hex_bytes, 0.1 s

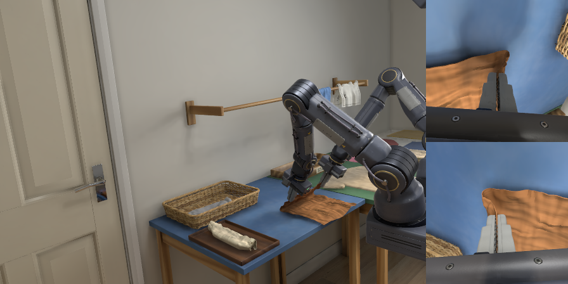R 442 556 1579, -43 87 26, 57 48 -67, 2. L 272 554 1436, -18 86 48, -57 -49 67, 2. Base. Camera 631, -2 20 98, 100 9 0

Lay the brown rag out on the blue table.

80486481D85E7F87F1F7E8037A481D7A27F080DF7F800800800
